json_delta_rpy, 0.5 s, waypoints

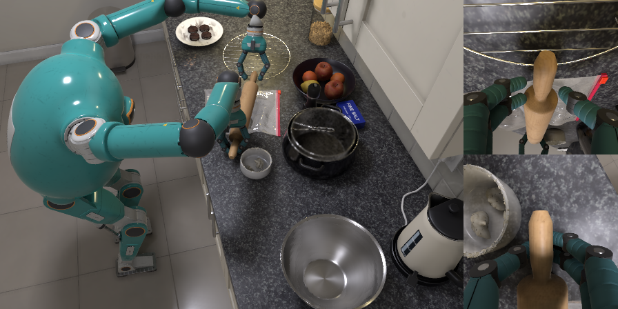R 484 -214 936, 0 -34 -94, -90 41 -15, 11, tips 0 -14 146, 12 16 147, -12 13 147. L 626 88 959, -16 -45 -88, 91 -41 5, 39, tips 0 31 147, 12 -25 147, -12 -25 147. Camera 266 -1064 2038, 15 60 -79, 97 -24 0

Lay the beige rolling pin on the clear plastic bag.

{"right": {"position": {"x": -0.1, "y": 0.2, "z": 0.9}, "grip": 0.06, "thumb": {"thumb_x": 0.0, "thumb_y": 1.4, "thumb_z": 0.3}, "index": {"index_x": 0.0, "index_y": -2.6, "index_z": -0.3}, "middle": {"middle_x": 0.0, "middle_y": -0.2, "middle_z": 0.0}}, "left": {"position": {"x": 0.5, "y": -9.5, "z": -9.8}, "rotation": {"roll": 0.0, "pitch": 0.0, "yaw": -0.2}, "grip": 0.30, "thumb": {"thumb_x": 0.0, "thumb_y": -3.0, "thumb_z": -1.0}, "index": {"index_x": 0.0, "index_y": -1.0, "index_z": -0.1}, "middle": {"middle_x": 0.0, "middle_y": -1.9, "middle_z": 0.6}}}
